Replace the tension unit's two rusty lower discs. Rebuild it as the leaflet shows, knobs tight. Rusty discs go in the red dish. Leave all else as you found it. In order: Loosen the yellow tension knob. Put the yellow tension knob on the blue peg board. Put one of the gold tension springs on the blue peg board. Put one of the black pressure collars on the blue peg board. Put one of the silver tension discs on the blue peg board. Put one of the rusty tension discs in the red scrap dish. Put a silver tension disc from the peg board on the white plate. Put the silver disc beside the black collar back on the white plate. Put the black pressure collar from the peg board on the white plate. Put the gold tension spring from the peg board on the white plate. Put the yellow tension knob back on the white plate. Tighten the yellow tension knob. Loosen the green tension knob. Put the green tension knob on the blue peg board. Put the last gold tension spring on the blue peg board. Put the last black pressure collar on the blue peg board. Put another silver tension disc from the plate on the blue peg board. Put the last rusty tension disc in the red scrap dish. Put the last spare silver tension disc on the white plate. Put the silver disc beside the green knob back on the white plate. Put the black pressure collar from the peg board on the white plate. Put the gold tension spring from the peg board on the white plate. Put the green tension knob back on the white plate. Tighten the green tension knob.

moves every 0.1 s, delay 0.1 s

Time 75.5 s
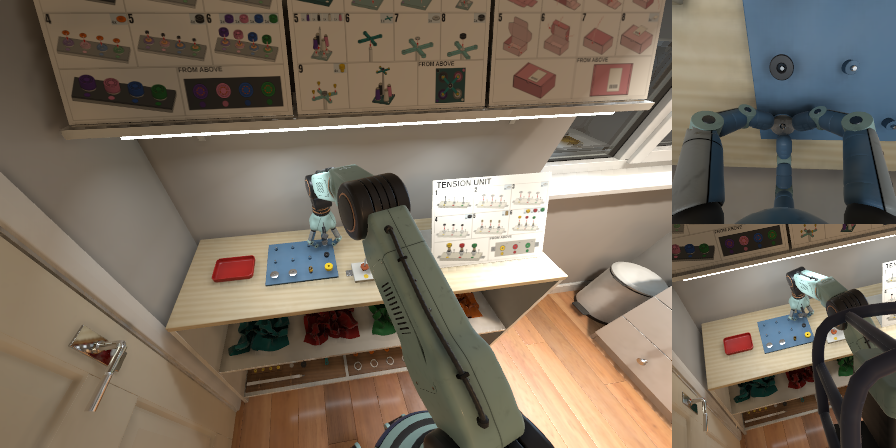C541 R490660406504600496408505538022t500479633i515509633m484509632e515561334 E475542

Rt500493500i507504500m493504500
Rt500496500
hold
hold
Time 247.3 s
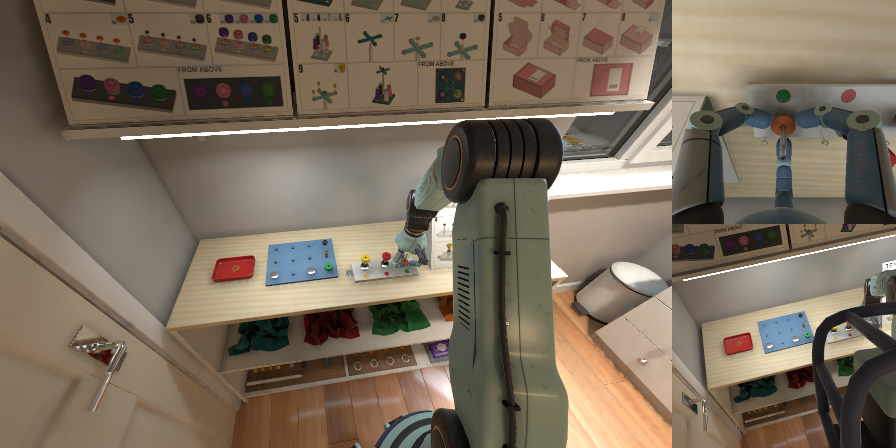C541 R559658380500600500408500539029t500477633i519511633m481511633e548533320 E475542

Rt500503500i495497500m505497500
Rt500503500i495497500m505497500
R500500500t500500499i498499498m502499498
Rt500502498i495497496m505497496
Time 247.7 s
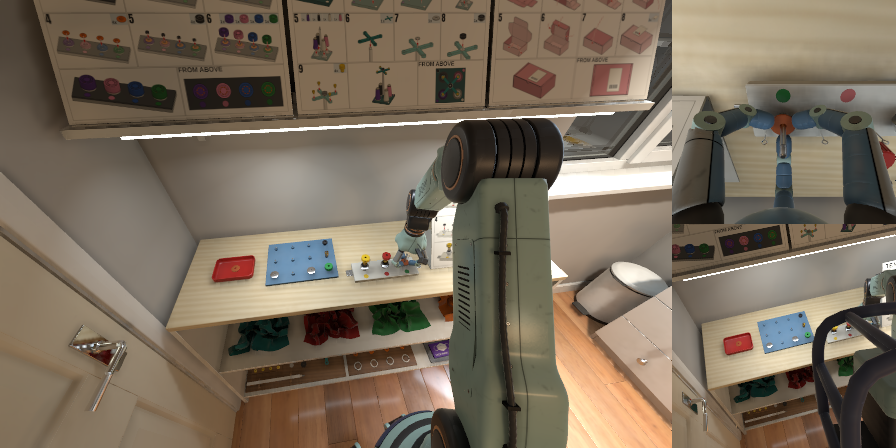C541 R558658380500600500408500539022t500480633i516509634m484509634e548533320 E475542

R500498500
R500493500t500502498
R500487500
R500483500
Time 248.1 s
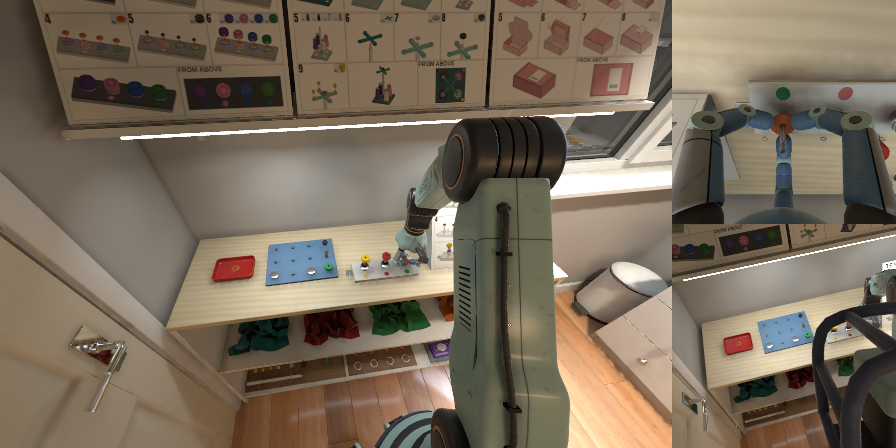C541 R558656380500600500408500539022t500479632i516508633m484509633e548532319 E475542

R500480500
R501480500
R500480500
R499479500
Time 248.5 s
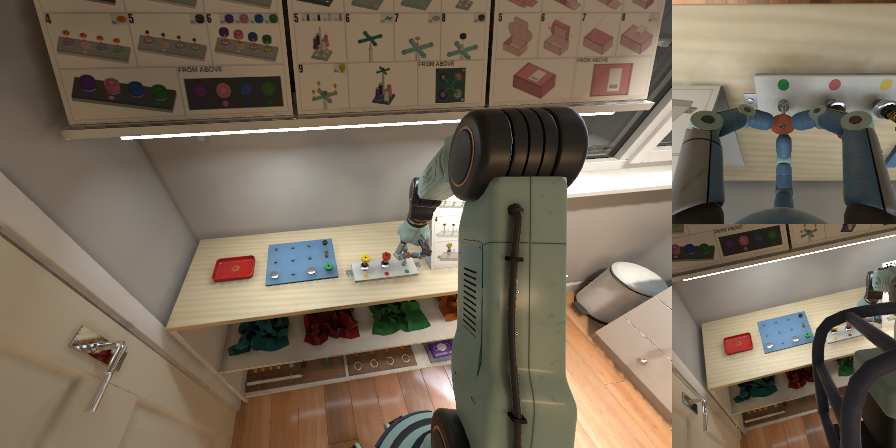C541 R559647380500600500408500539022t500479632i516509633m484509633e547529315 E475542

R493481499
R482484499501500500500m504497497
R470489499
R460495499501500501500
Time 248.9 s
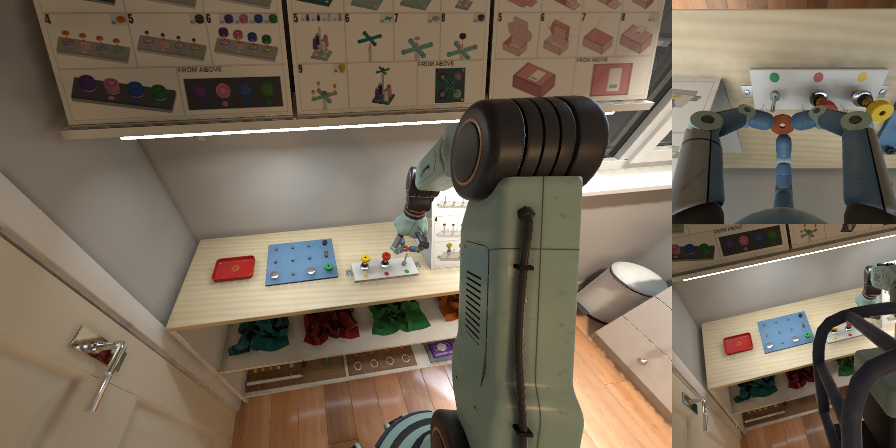C541 R553640380500600501408500539022t500479632i516508633m484509633e545525311 E475542

R453499499501500501500
R449500499502499501500
R448500499
R448500498502500501500
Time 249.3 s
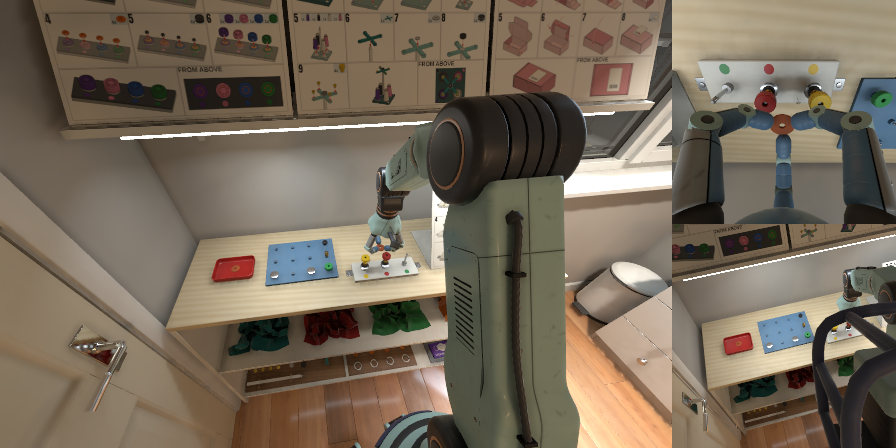C541 R532639380500600503408498538022t500479632i516508633m484509633e538524309 E475542

R447500498
R448500498502500501500
R446500499
R447499499502500501500
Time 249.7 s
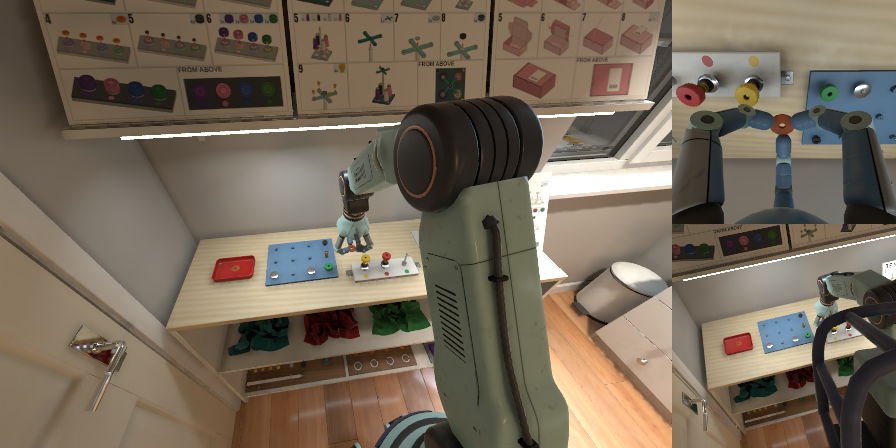C541 R509639380499600506408497538022t500479632i516508633m484508633e529525308 E475542

R447500498
R448500498502499501500
R447500499
R447500499502500501500
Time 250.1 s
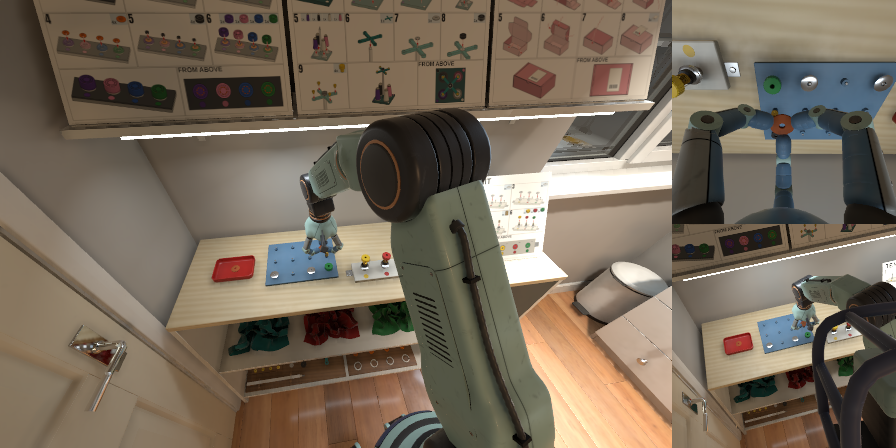C541 R486639379499600509407496538022t500479632i516508633m484508633e520528309 E475542

R447500498502500501500
R447500498
R448500498502500501500
R447500499
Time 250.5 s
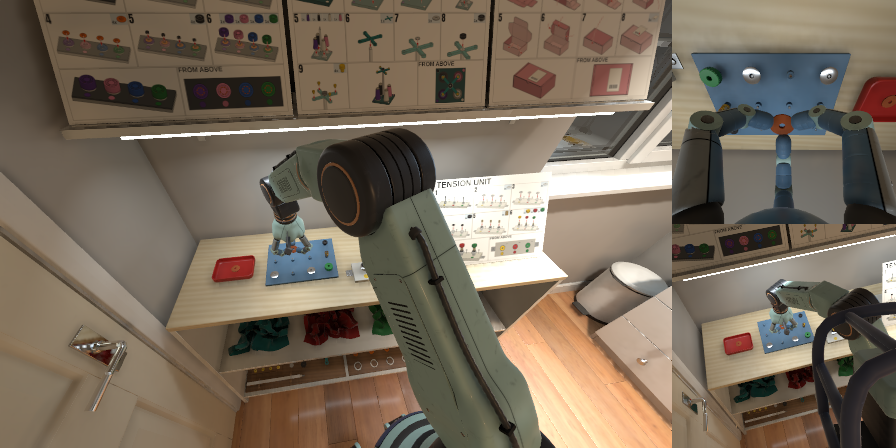C541 R463639379499599511408495538022t500479632i516508633m484508633e509534310 E475542

R448500499502499501500
R447500499502499501500
R447500498502500501500
R449500498502500501500
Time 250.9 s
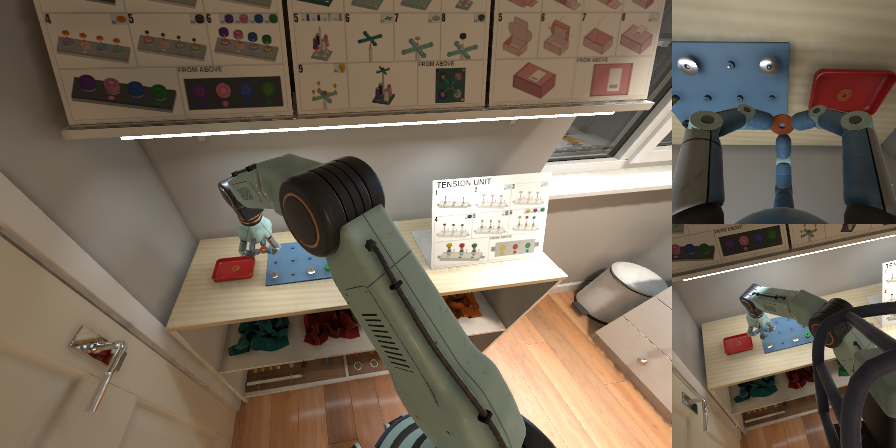C541 R437639379499599514407494537022t500479632i516508633m484508633e494546312 E475542

R452504499502500501500
R457510499502500501500
R467517499502499501500
R480522499i497497497m503497497
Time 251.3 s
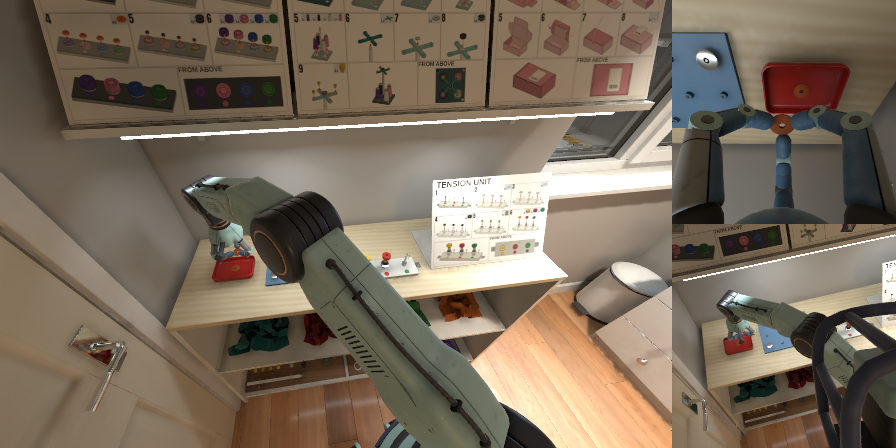C541 R419643379498599516407492537022t500479632i516508633m484508633e483560313 E475542

R491521500501500501500
R497516500
R500509500
Rt500503499i497498498m502498498
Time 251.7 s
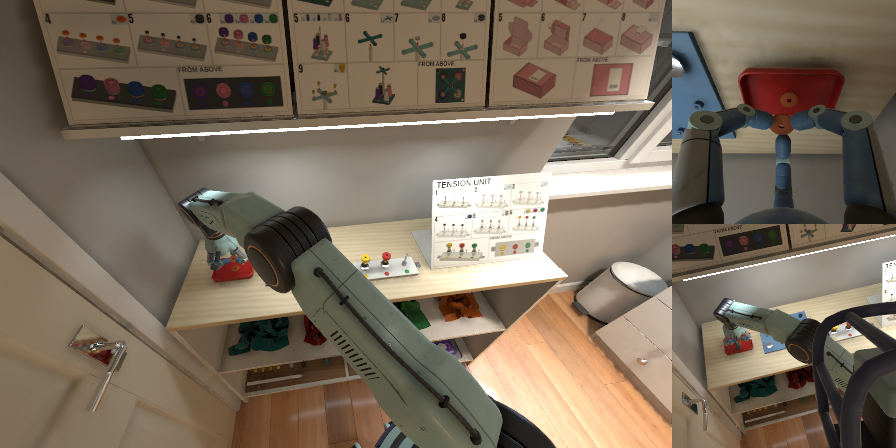C541 R416649379498599517407491537022t500478632i516508632m484508632e481564313 E475542

Rt500502499i498499499m502498499
R500500500
hold
hold
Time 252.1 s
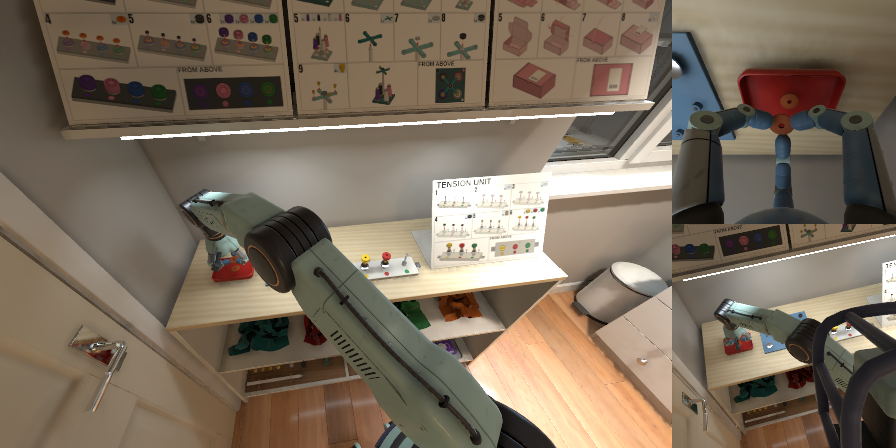C541 R416650379497599517407491537022t500478632i516508632m484508632e481564313 E475542

R500504500
R500509500
R500514501501500500500
R500517501
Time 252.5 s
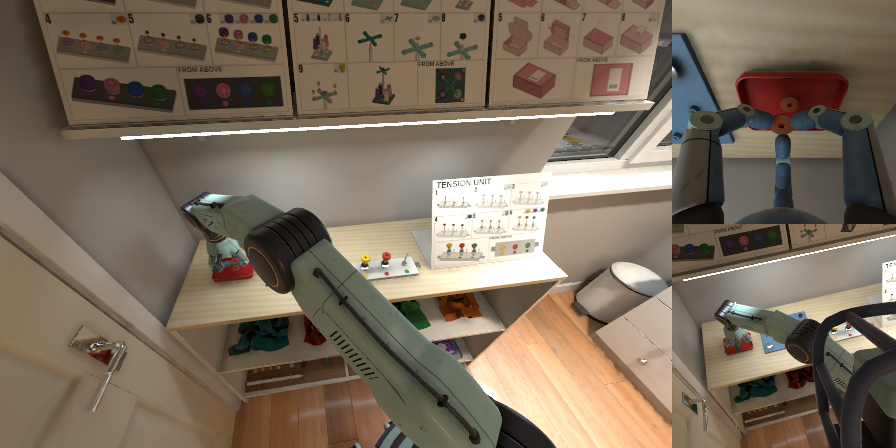C541 R416653379497598517407491537022t500478632i516508632m484508632e481565314 E475542

R500518500
R500517500
R500513500
R500508500
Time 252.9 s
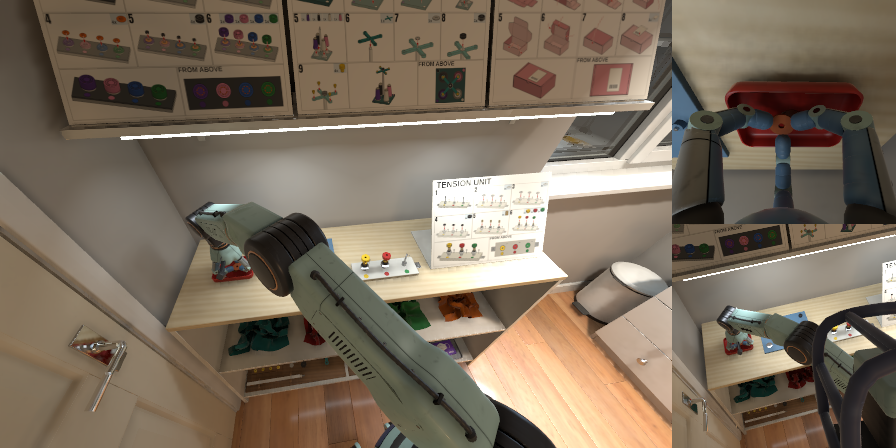C541 R416660379498598518407491537022t500478632i516508632m484508632e480568314 E475542

R500504500
hold
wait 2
Rt500501499i499499499m501499499
Rt500500501i499500500m501500500
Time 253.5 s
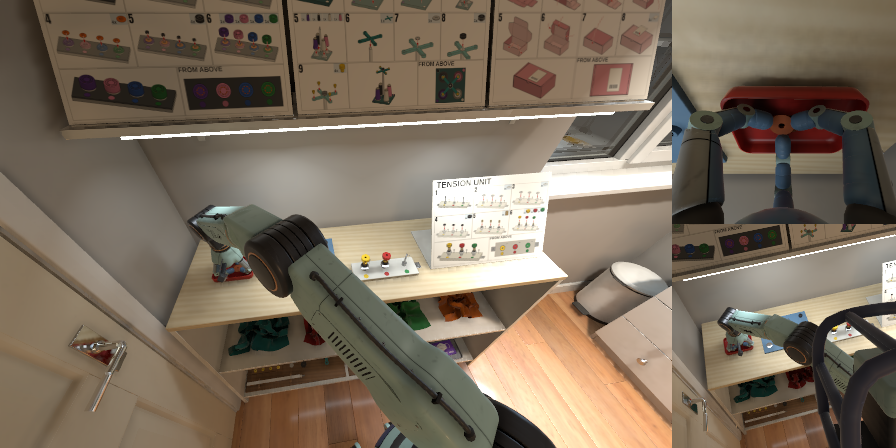C541 R416662379497598518407491537022t500478632i516508632m484508632e480569315 E475542

Rt500498500i502501500m498501500
Rt500495500i504502500m496502500
Rt500497500i505503500m495503500
Rt500499500i504503500m496503500
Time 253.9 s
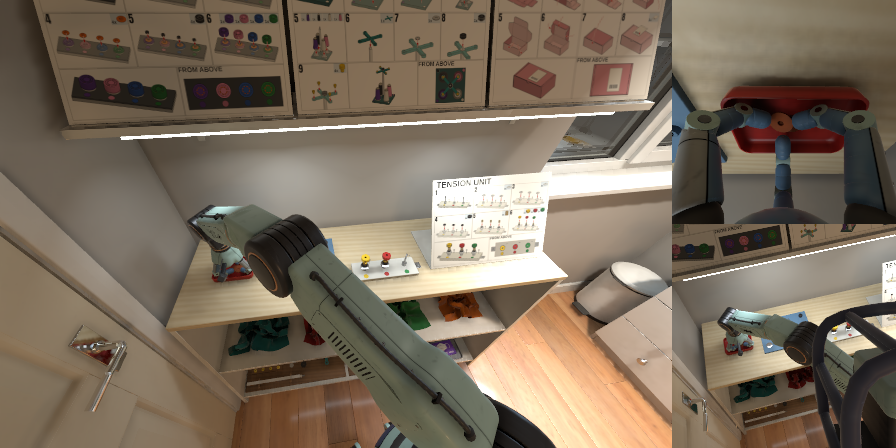C541 R416662379497598518407491537029t500475633i519510632m481510632e480569315 E475542

hold
hold
R500497500m500501500
R500492500
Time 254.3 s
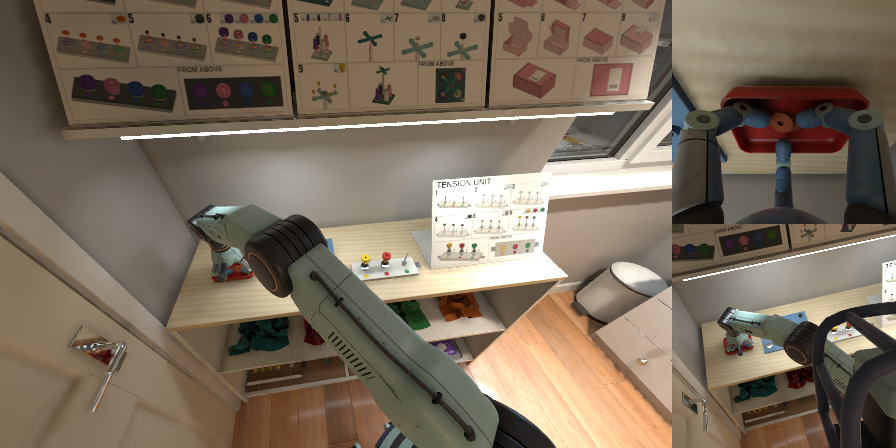C541 R416661379497598518407491537033t500475633i521511632m479511632e480569315 E475542

R500485500i500501500
R500477500499500499500
R501471500498500499500
R504470499497500500500
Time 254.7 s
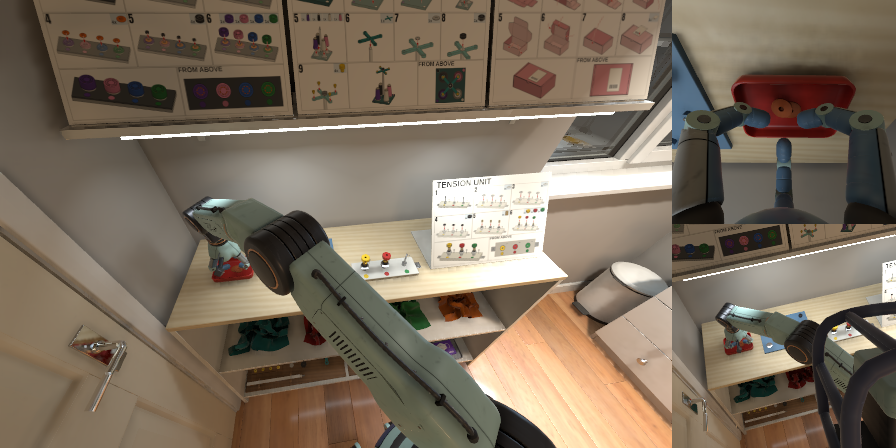C541 R416654379498599517407492537033t500475633i521512632m479512632e480567314 E475542

R511470498497501500500
R521472496497501499500
R531478493496500499500
R540487491495500499500
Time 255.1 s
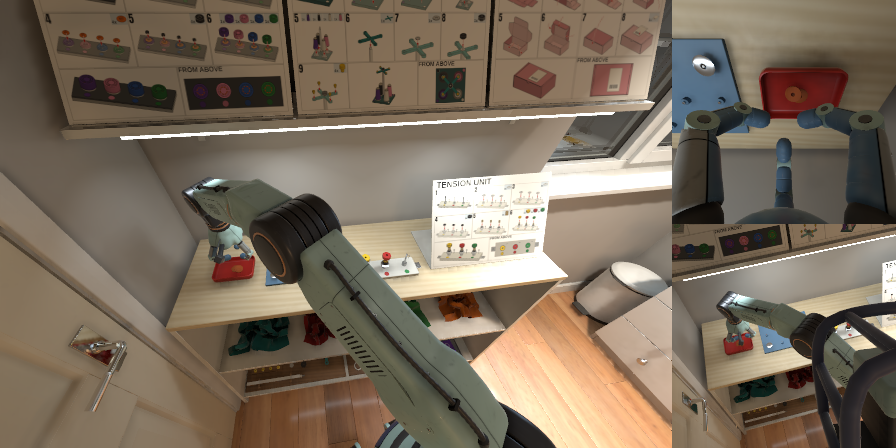C541 R423641377498599513408494538033t500475633i521512632m479512632e485558313 E475542

R545496490495500499500
R545505490495500499500
R538514491495500498500
R529523493495500498500
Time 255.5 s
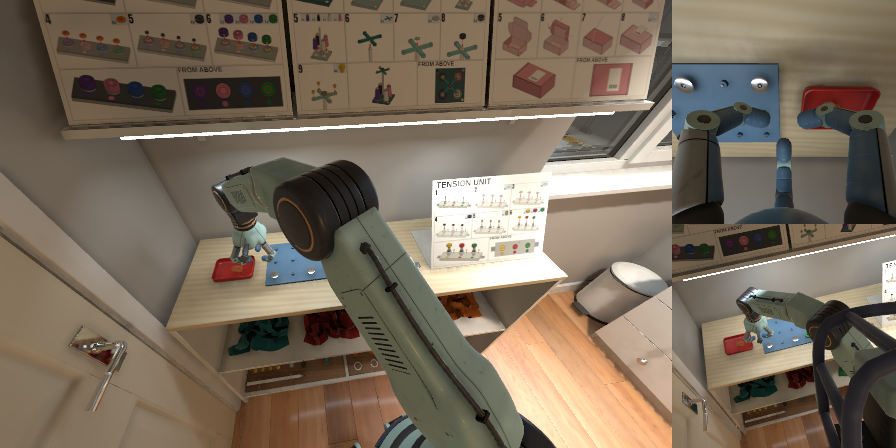C541 R441641373499600506407497538033t500475633i521512632m479512632e495544311 E475542

R520528496496500499500
R511528498497501499500
R504522499498501499500
R500515500499500500500
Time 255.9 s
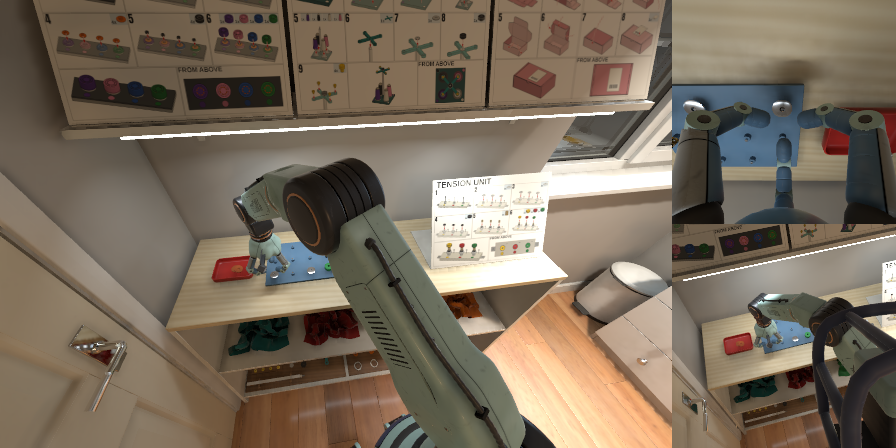C541 R449652370501600501408500539033t500475633i521512632m479512632e498544313 E475542

R500507500
R500503500
R500501500
hold
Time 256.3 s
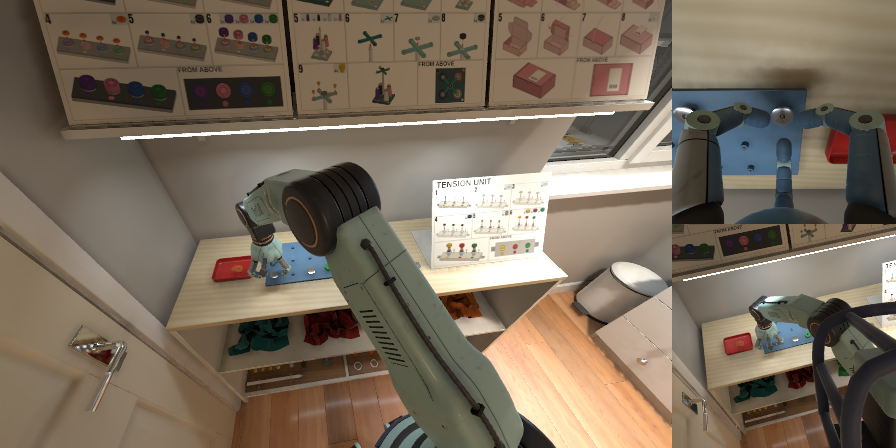C541 R449655371500600500408500538033t500475633i521512632m479512632e497546315 E475542

hold
R500503500t500498500i502501500m498501500
R500506500
R501509500t500499500
R501510500
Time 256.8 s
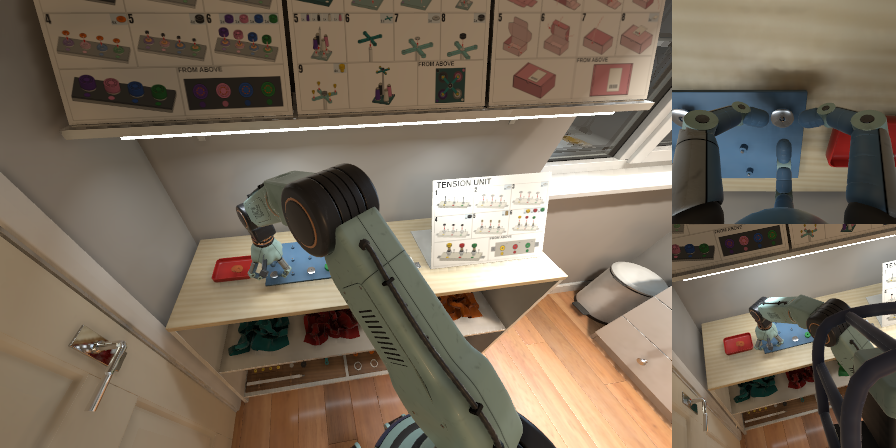C541 R449657371500600500408500538036t500473633i522513632m478513632e497547315 E475542

R500508500
R500505500
R500503500
hold
